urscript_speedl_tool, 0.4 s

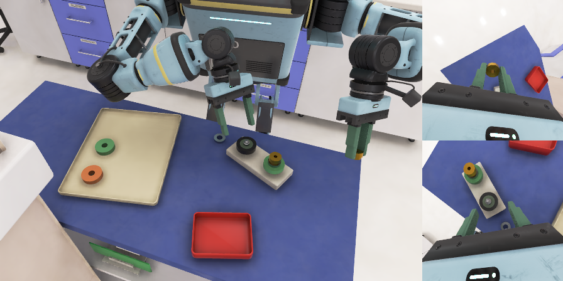R 63 601 595, 24 86 -45, -89 0 -46, 66. L 312 557 469, -3 88 -47, -84 -27 -46, 27. Base. Camera 697, -1 74 67, 100 1 0

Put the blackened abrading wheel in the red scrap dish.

speedl(in_tool([0.045, -0.021, 0.029, -0.01, -0.02, -0.01]), a=5) # right
rq_move(102) # right
speedl(in_tool([0.000, 0.000, 0.000, 0.00, 0.00, 0.00]), a=5) # left
rq_move(206) # left
set_base([0.000, 0.000, 0.000])
